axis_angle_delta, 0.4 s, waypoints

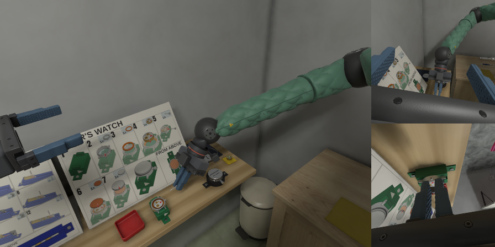R 626 69 74, -9 64 -76, -98 -19 -4, 8. L 579 290 412, 33 -94 -7, -93 -31 -20, 110. Camera 162 190 588, 81 -30 -51, -41 -91 -11

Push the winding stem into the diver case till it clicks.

right position: -0.4 0.9 -0.4; rotation: 0.42 0.66 -0.62 3.5; gripper: 0.0
left position: 0.0 0.0 0.0; rotation: 0.76 -0.54 0.36 0.1
